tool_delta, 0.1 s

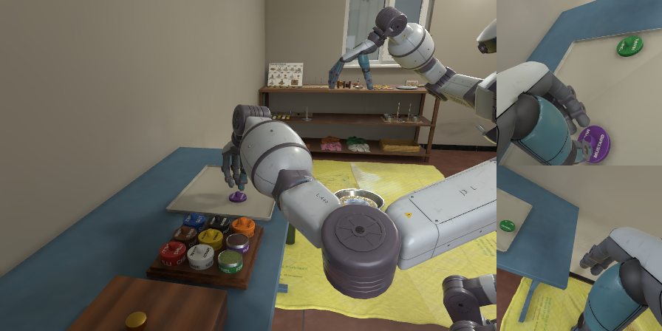R 397 147 1271, 0 100 0, -91 0 40, 119, tips 21 -14 152, 30 130 154, 6 130 155. L -41 402 926, 0 100 0, 56 0 -83, 19, tips 21 -38 153, 34 -78 155, 9 -78 155. Base. Camera 1265, -1 35 94, 100 2 0

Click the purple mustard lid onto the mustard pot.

R500500500 L500500503500500500501t500499500i500500500m500500500 B500500500
